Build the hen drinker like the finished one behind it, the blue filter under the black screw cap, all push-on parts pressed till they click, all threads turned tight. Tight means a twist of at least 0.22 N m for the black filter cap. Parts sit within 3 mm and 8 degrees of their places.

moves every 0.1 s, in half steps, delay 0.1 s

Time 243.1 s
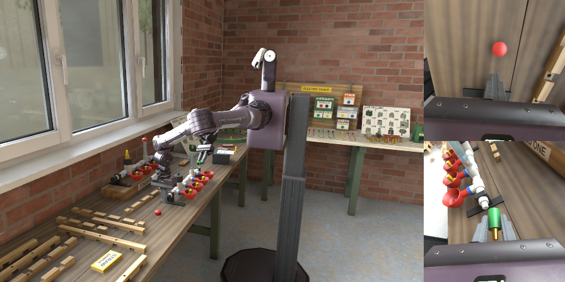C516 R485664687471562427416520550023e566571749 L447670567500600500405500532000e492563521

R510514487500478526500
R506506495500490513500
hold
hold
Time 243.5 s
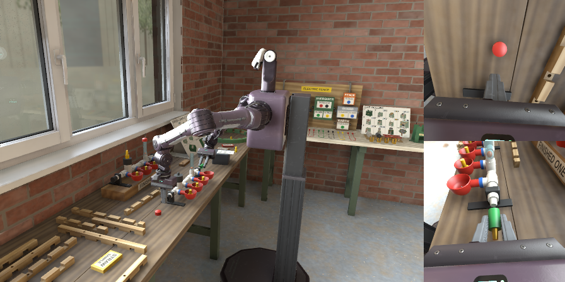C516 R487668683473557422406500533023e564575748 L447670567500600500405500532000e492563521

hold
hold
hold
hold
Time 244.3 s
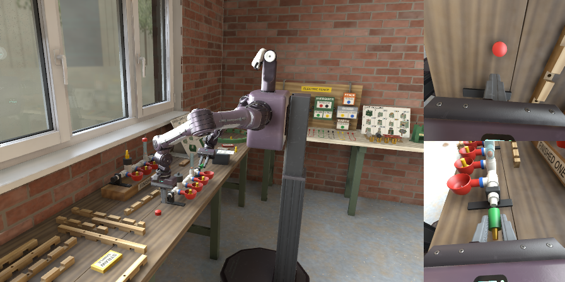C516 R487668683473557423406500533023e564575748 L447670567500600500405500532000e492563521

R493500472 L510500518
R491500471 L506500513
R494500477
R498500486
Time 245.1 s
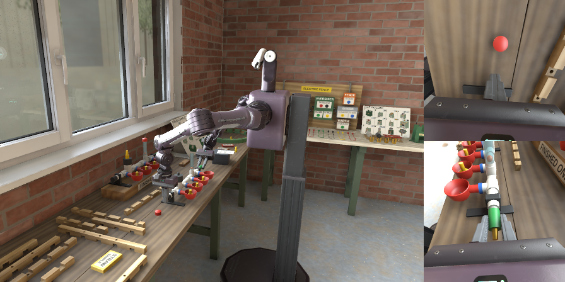C516 R485668678473557423406500533023e562576747 L448670570500600500405500532000e491563522

R497500484 L506498511
R494500474 L508498519
R492500468 L510498528
R491500464 L513498534
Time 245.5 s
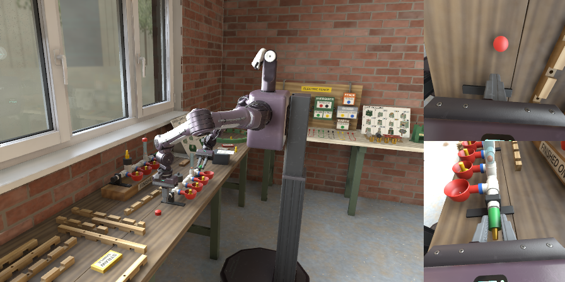C516 R485668677473558423406500533023e561576747 L448670570499600499405500532000e491563523

R492500468 L513498534
hold
hold
hold
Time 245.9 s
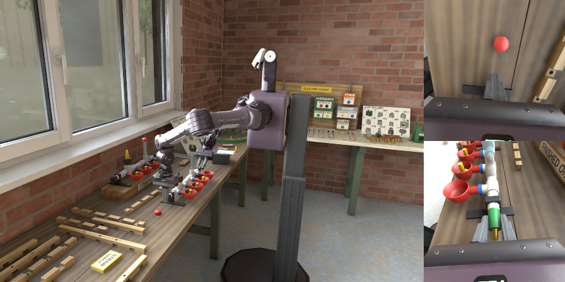C516 R484668677473558423406500533023e560576747 L448670570499600497405500531000e490563523

hold
R497498481 L508498519
R501498494498498501519 L504498505
R502498499 L504498502
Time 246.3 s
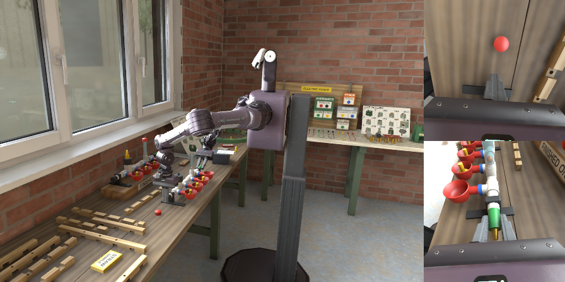C516 R484668677473558423406500533023e560576747 L448670570500600498405500531000e490563523

hold
R502498499498500501500
hold
hold
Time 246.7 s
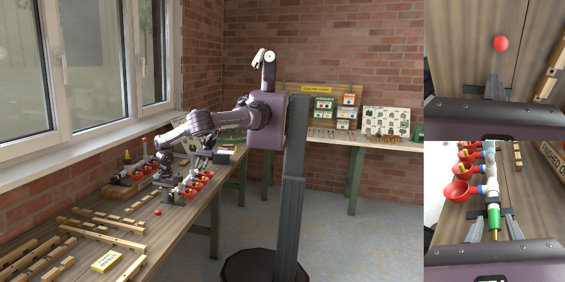C516 R484668676474558423405500533042e560576747 L448670570500600500405500532000e491563522

R504496502
R504480502
R501466502
R503466500
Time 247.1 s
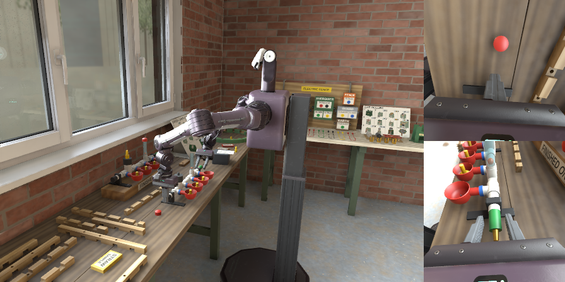C516 R484666676473558423405500533042e561575747 L448670570500600500405500532000e491563522

R503470503502500499492 L503494500
R505462522512502493500 L502468496
R506452547524504488500 L501436494500500500540
R510454580536508481500 L507406505500500500540e512464490
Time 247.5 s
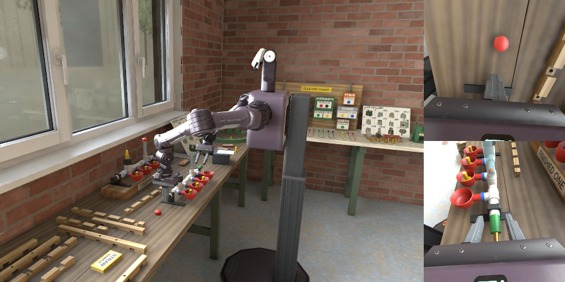C516 R485657680475564427406501534042e566568749 L448666569500600500405500532000e493561520

R512464612545510476500 L511384519500500500540
R512482630546510474500 L515372527498500501540e505454503
R511498639546512474500 L518372534500500500530e505436512
R511502642548512476500e474476491 L525380552e497424528
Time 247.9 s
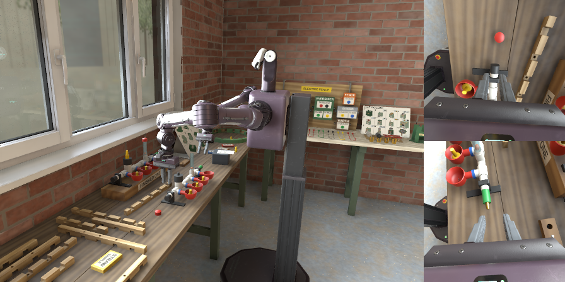C516 R487651701482584449409505541034e568560749 L450643573499600500405499533026e496554518

R514502642549512477500e472488492 L536394571499500498500e493414545
R515500631546512480500e471492490 L547424594e483422561
R513500619541512484500e468490490 L555454610e478434573
R510500590532508489500e471488490 L559480618e472446586
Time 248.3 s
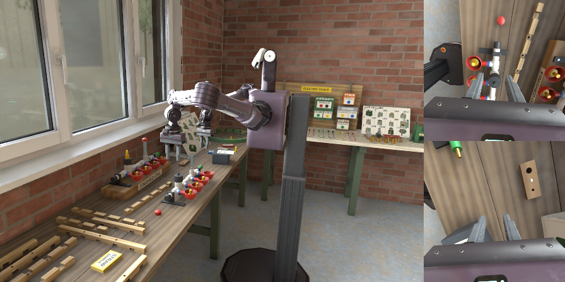C516 R490651734495599486415503553034e562555747 L458620591499600500405499533042e494533530

R506498557522504492500 L559494620e467464592
R505498527512502495500 L560500622e464480598
R502500506504502499500 L561500623e466488603
R502500499 L561500623e474492610
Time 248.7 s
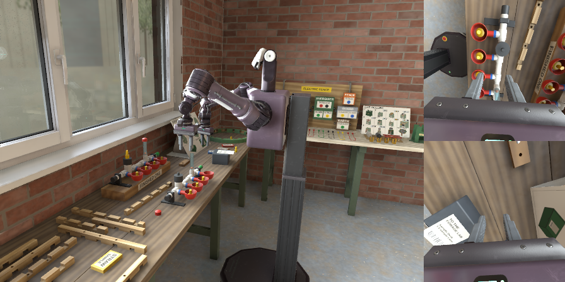C516 R491651745500600499417501556034e560554746 L470618615499600499405500532042e489528546

L561504621e483498613
L559516618e487510615
L555534613e491522617
L548564598e492538613
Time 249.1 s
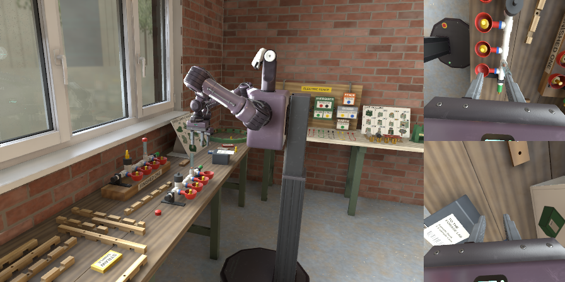C516 R491651746500600500417500556034e560554746 L484620642500600499405500533042e485527571

L541588580e494554602
L527604558e488574580
L518604537
L512582521
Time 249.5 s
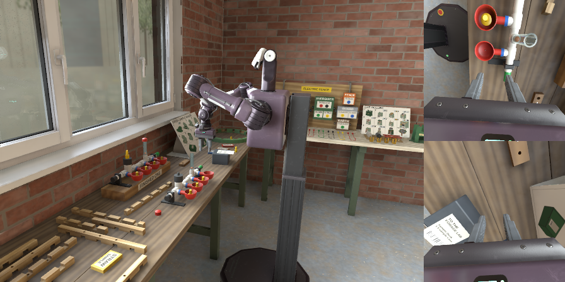C516 R491652746500600500417500556034e560554746 L493638661500600499405500533042e484538594

L507552512
L503526503
hold
hold
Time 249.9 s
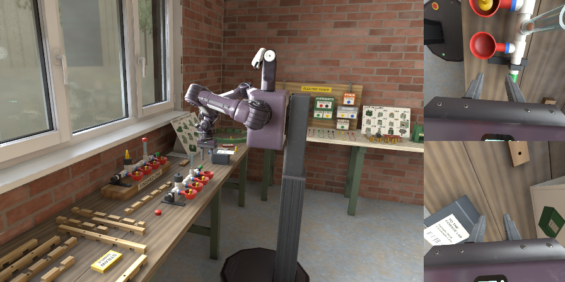C516 R491652746500600500417500556034e560554746 L495651665500600499405500533042e483547600

hold
hold
hold
R502498496 L499498496
hold
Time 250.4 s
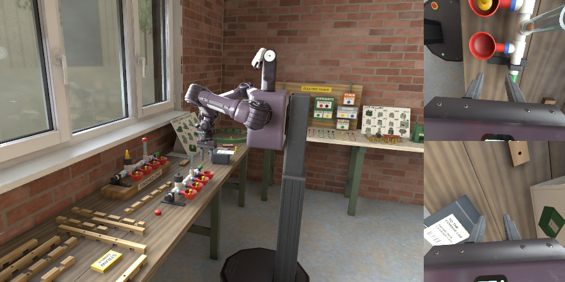C516 R491652746500600500417500556034e560554746 L495652665500600500405500533042e483547600

hold
hold
B500499500
B500495500
B499490500
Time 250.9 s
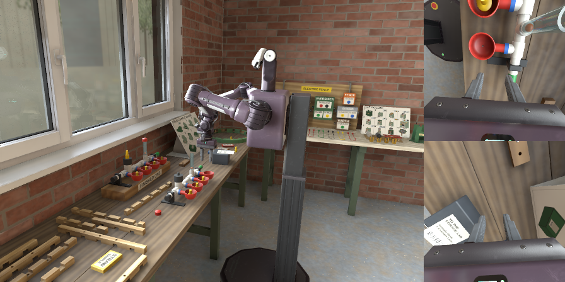C516 R491651745500600500417500556034e560554747 L494651665500600500405500533042e483547600

B498484500
B498479500
R503498500 B498474500
B497469499
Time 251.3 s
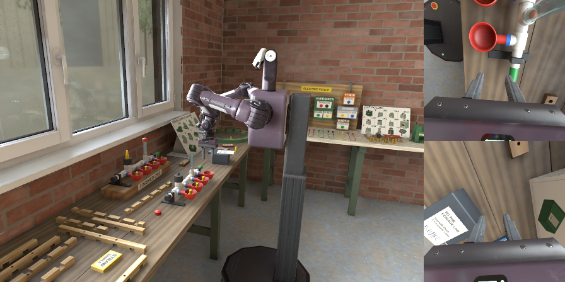C516 R494651751500600500417500556034e563554753 L497651671500600500405500533042e486547606

R500498497 B497465499
B497461500
B496457500
B495453500
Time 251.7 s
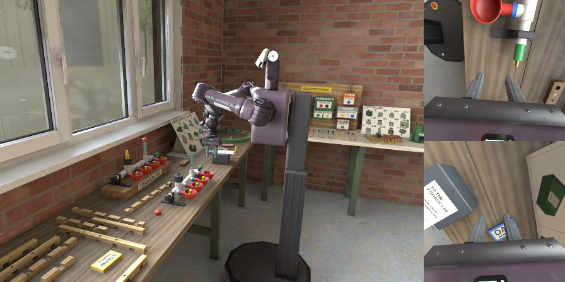C516 R500651766500600500417500556034e569554767 L503651685500600500406500533042e492547620

B495450499
B495447499
B495446500
B495444500
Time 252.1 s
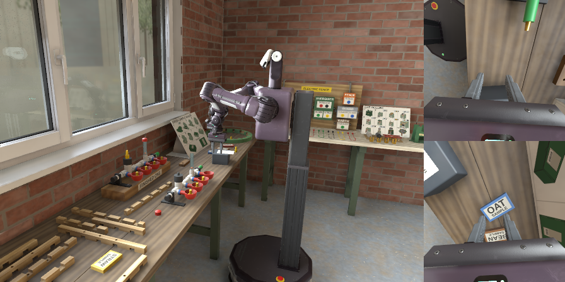C516 R510651789500600500417500556034e580554793 L513651709500600500406500533042e503547646

B495442499
B495441499
B495441500
B495441500
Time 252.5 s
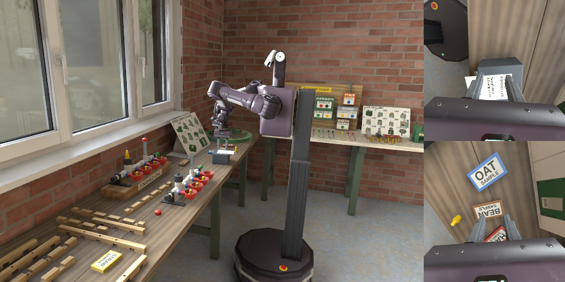C516 R519651810500600500417500556034e588554811 L522651730500600500406500533042e511547665

B495441499
B495442499
B495444500
B495446500
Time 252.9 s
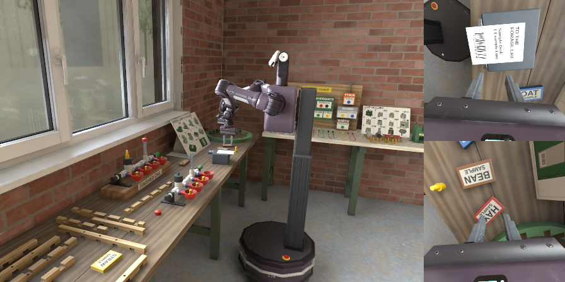C516 R530651835500600500418500557034e599554836 L533651754500600500406500533042e521547689

B495448499
B495451499
B496454500
B496457500
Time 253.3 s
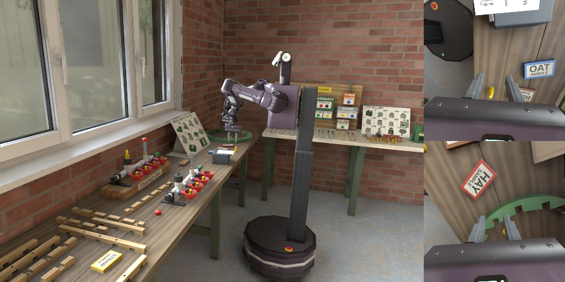C516 R540651857500600500418500557034e608554857 L542651776500600500406500533042e531547711

B497462500
L502500496 B497466499
B497471499
B497476500
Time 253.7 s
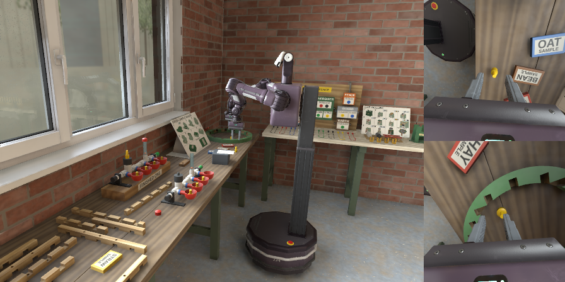C516 R547652873500600500418500557034e616554873 L549652792500600500406500533042e538547727

B498480500
B499485500
B500490500
hold
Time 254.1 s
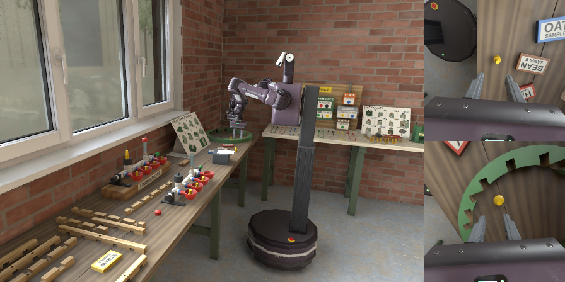C516 R551651882500600500418500557034e619554882 L553652801500600500406500533042e541547736

hold
hold
hold
hold
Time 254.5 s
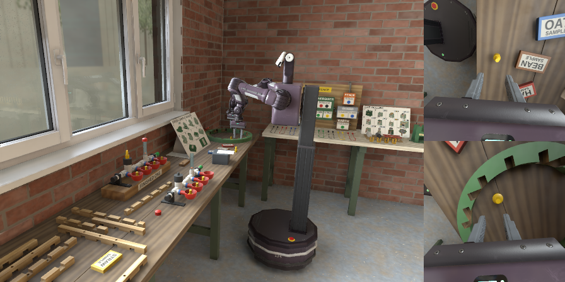C516 R551651882500600500418500557034e620554883 L553652801500600500406500533042e542547737

hold
hold
hold
hold
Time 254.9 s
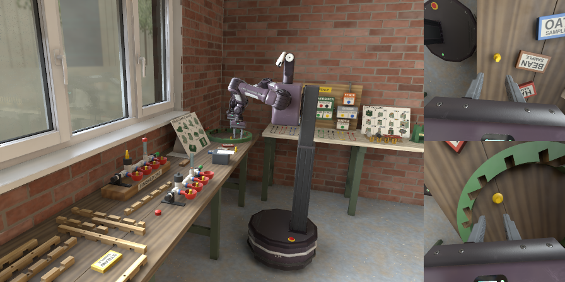C516 R551652883500600500418500557034e620554883 L554652802500600500406500533042e542547737

L497524490
L490552482
L486566480
L487568482
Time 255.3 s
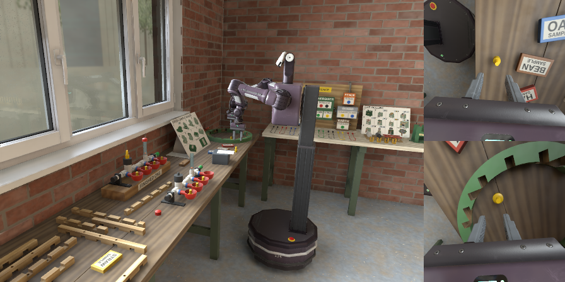C516 R551651882500600500418500557034e620554883 L552657800500600500406500533042e541551737

L493564485
L499556493e501532510
L500544497e504526515
L502534499500500500460e501524510
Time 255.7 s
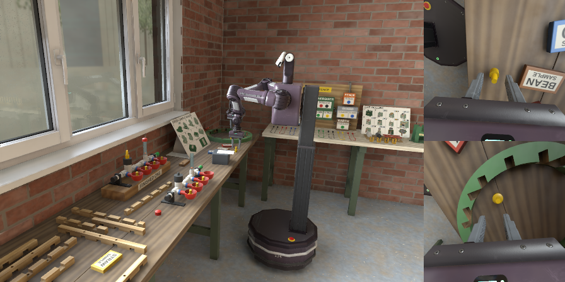C516 R551652882500600500418500557034e620554883 L550673797500600500406500533042e540560738

L502520499502500499460e501518504
L502508496500500500460e500506503
hold
L502498499500500500472
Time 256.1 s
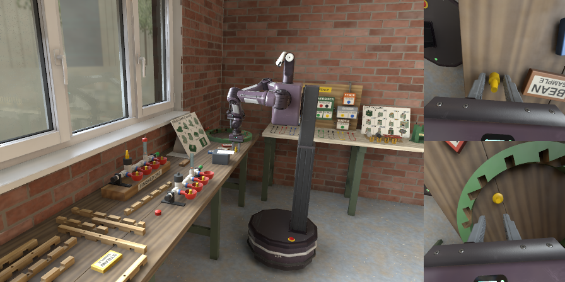C516 R551652882500600500418500557034e620554883 L550677798500600500406500534028e540563739

hold
hold
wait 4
L502478499
R500502497 L501456494
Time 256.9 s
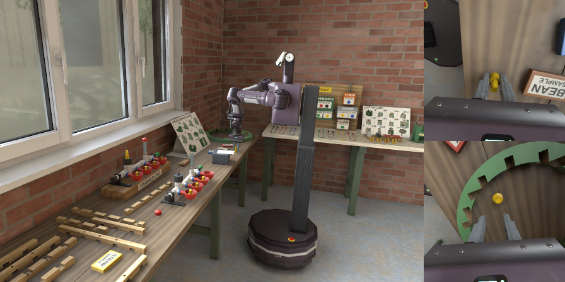C516 R551651882500600500418500557034e620554883 L550677798500600500406500534020e540562739

R492526494 L490444475
R481550490 L480440451
R477552488 L468430430e484440425
R483540488 L461422413e490434410
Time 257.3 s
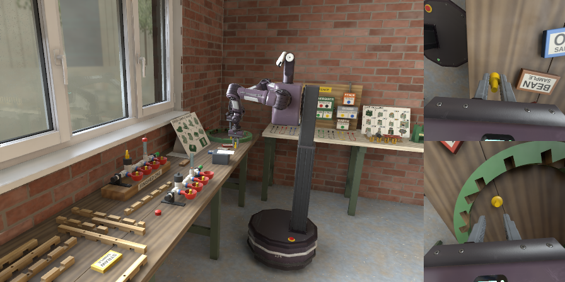C516 R549658882500600500418501557034e616556882 L548666793500600500406500533020e538555731

R494520492 L457424401500500500500e496442399
L454434392e504452392
L452450386e512464389
L450464383e516482388
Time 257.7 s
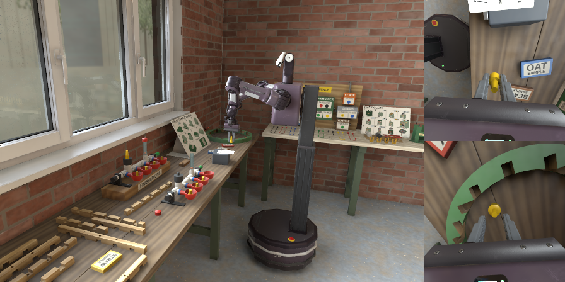C516 R546663881500600500418500557034e612559881 L538650772500600500406500533020e537541708

L446476381e519506385
L444482380e526518390
R502498499 L448486384e529528400
L454486395
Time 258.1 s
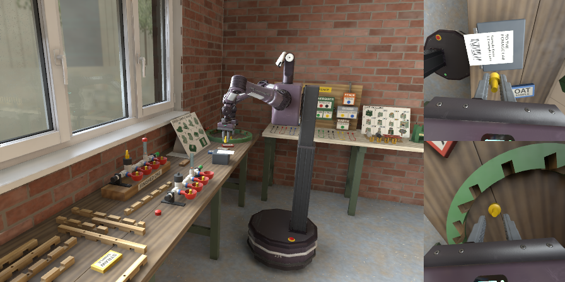C516 R546663881500600500418500557034e612559881 L524643743500600501406500534020e543542675

L466490422
L479492450
L491494476
L498498494
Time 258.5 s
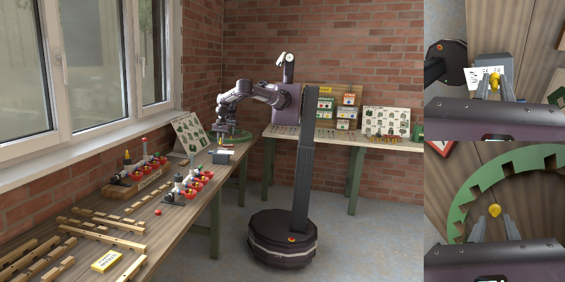C516 R546663880500600500418500557034e612559881 L517642728500600501406500534020e548544666

hold
hold
hold
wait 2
R503498500 L503498500
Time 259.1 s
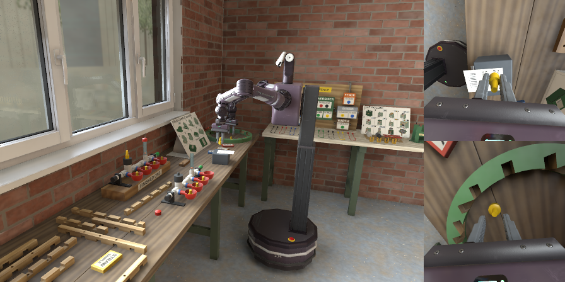C516 R546663881500600500418500557034e612559881 L517641728500600500406500533020e548544666

hold
hold
hold
R502518499
R502538499
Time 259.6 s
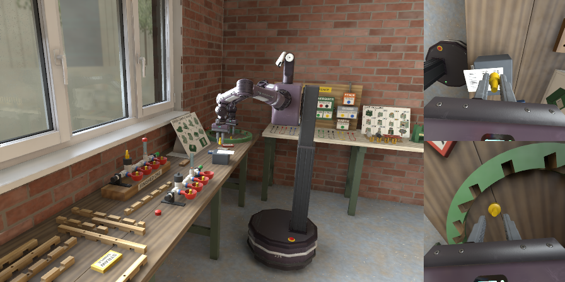C516 R546665881500600500418500557034e612560881 L517641728500600500406500534020e548544666

R503538500
R503528500501500502466
R502516499
R502504499
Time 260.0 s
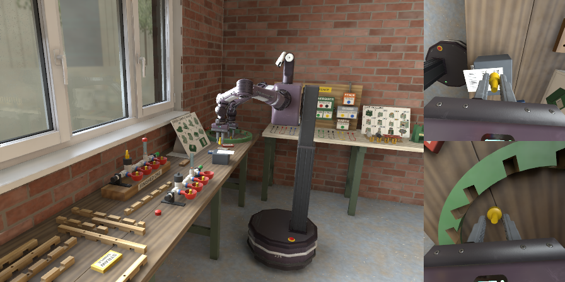C516 R546672881500600500418500557034e611562880 L517641728500600500406500533020e548544666

R502500499
hold
hold
hold
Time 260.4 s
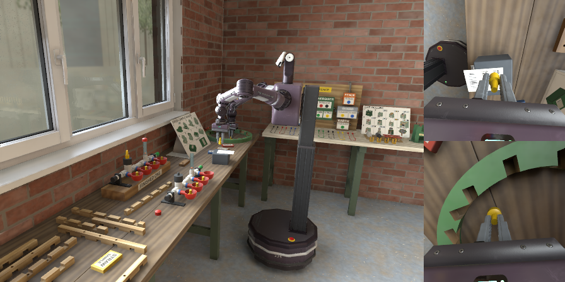C516 R546672881500600500418500557011e610563880 L517641728500600500406500533020e548544666

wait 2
R502476499
R503454497
R506442485
R511440470
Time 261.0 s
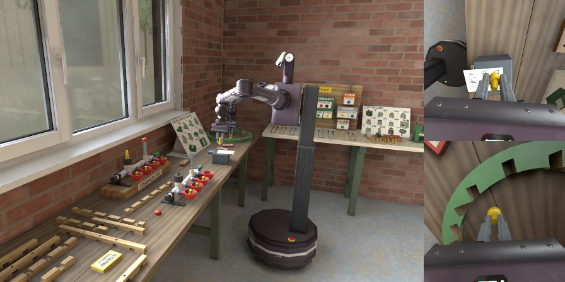C516 R546666880500600500418499557011e612561881 L517641728500600500406500533020e548544666

R517436442
R525436417 L502500499
R529446400e503476497
R531460393e492480494
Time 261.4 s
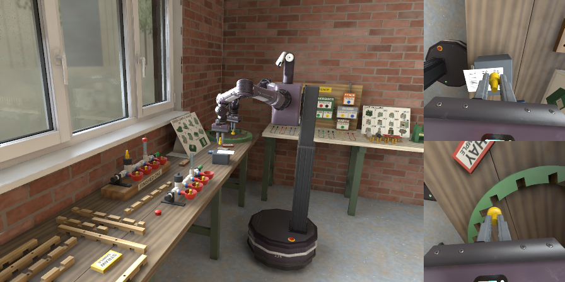C516 R550652866499600501418499557011e617555882 L517642728500600500406500533020e548544666

R528470396e485486492
R525474409
R522480432
R514486457
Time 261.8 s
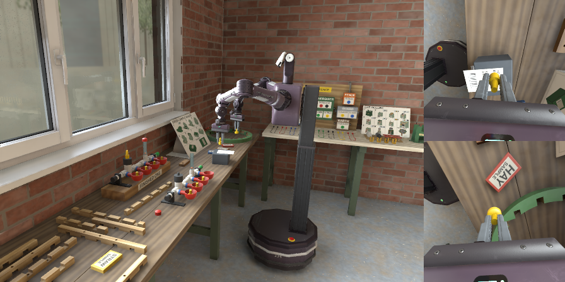C516 R555645845499600501418499557011e615552881 L517642728500600500406500533020e548544666

R506492479
hold
R503500500
R503500500
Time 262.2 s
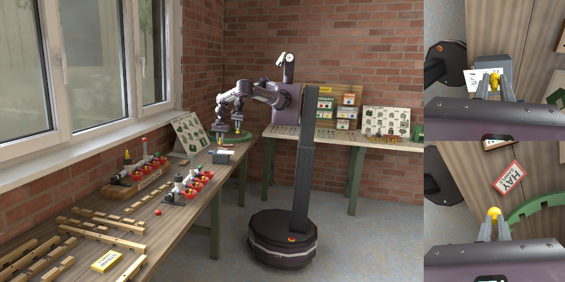C516 R556644841500600500418500557011e614551880 L517642728500600500406500534020e548544666

hold
hold
B500502500
B500507500
B500514500
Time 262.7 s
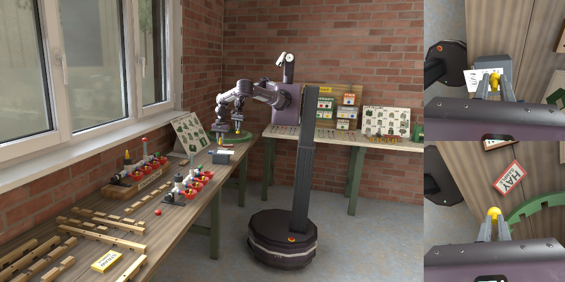C516 R557644840500600500418500557011e614551880 L517641727500600500406500533020e548544666

B499521500
B499528501
B499534501
B499540500
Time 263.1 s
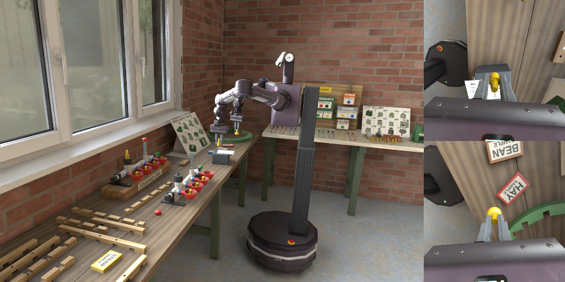C516 R553644828500600500418500557011e610551868 L513641715500600500406500533020e544544653

B499546500
B498551501
B498555501
B498558501
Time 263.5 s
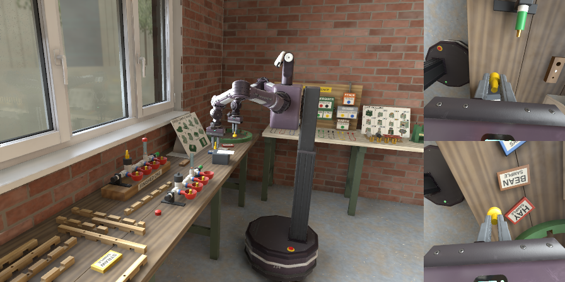C516 R547645810500600500418500557011e605551852 L507642697500600500406500533020e539544638

B498561501
B498563501
B498565501
B498565501
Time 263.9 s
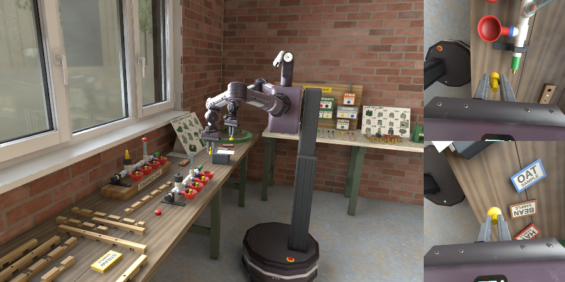C516 R539644783500600500417500556011e597551826 L500642670500600500406500533020e532544612

B498565500
B499564500
B499563501
B498559501
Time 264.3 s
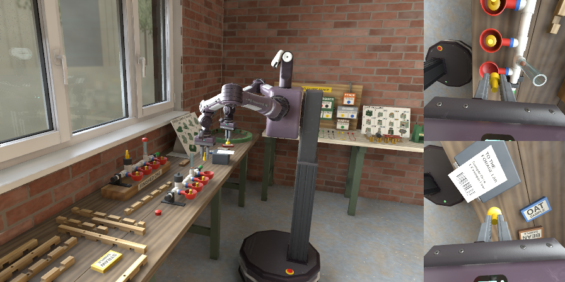C516 R529644751500600500417500556011e586551791 L490642638500600500406500533020e522544577

B498556501
B498552501
B499547501
B499542500
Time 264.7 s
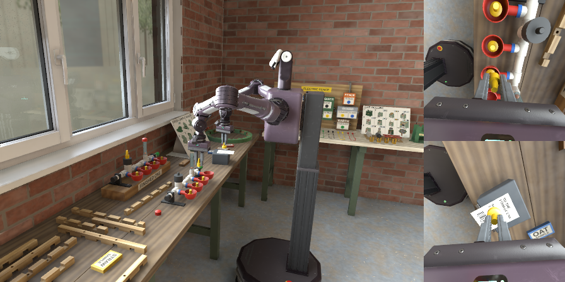C516 R523644730500600501417500556011e581551773 L485642617500600500405500533020e517544559

B499537500
B499530500
B499523501
B499517501
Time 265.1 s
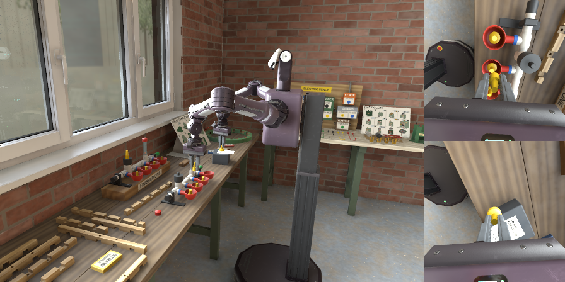C516 R519644715500600501417500556011e576551757 L480642602500600500405500532020e512544543

B500510500
hold
hold
hold
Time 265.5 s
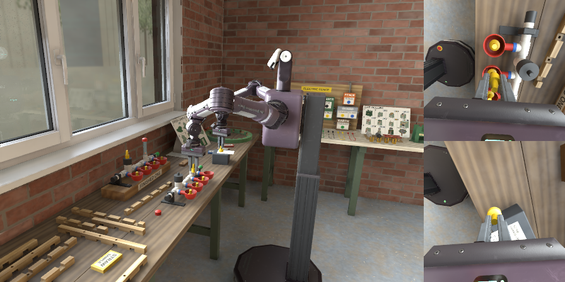C516 R518644712500600501417500556011e575551752 L479642599500600500405500532020e511544538

hold
hold
hold
hold
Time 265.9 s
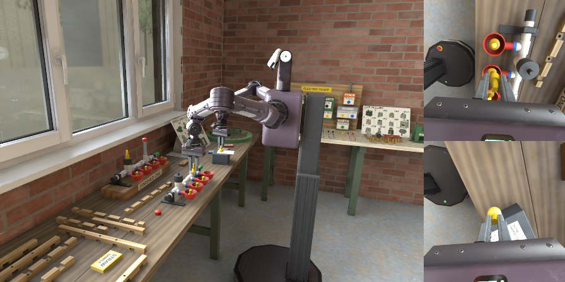C516 R518644713500600500417500556011e575551753 L479642599500600500405500532020e511544538

hold
L477482506
L451468513
L430482516
